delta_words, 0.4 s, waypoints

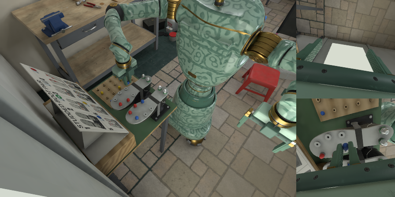R -118 637 554, 0 100 1, 69 -1 72, 14. L 343 524 215, 0 100 0, 69 0 -73, 110. Base. Camera 830, -2 82 58, 100 2 0

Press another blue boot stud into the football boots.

R right 24 down 9 near 37 tipnear 1 close 14 L right 0 tipaway 0 B500500500
